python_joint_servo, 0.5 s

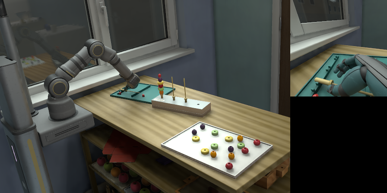R joints 8 52 6 94 89 48 -74, 555 152 44, -19 76 -62, 97 24 0, 28, tips 13 19 105, 20 60 105, 6 59 106. Torso joints 528. Base. Camera -473 -1511 746, 53 76 -37, 79 -60 -12
arm.servo_j([0.136, 0.903, 0.098, 1.634, 1.561, 0.843, -1.299])
arm.gripper.move(0.028)
arm.move_thumb(0.013, 0.019, 0.105)
arm.move_index(0.020, 0.060, 0.105)
arm.move_middle(0.006, 0.059, 0.106)
torso.move(0.528)
base.move(0.000, 0.000, 0.000)

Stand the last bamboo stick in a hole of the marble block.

arm.servo_j([0.115, 0.939, 0.130, 1.644, 1.622, 0.800, -1.367])
arm.gripper.move(0.007)
arm.move_thumb(0.013, 0.030, 0.105)
arm.move_index(0.020, 0.050, 0.105)
arm.move_middle(0.006, 0.048, 0.106)
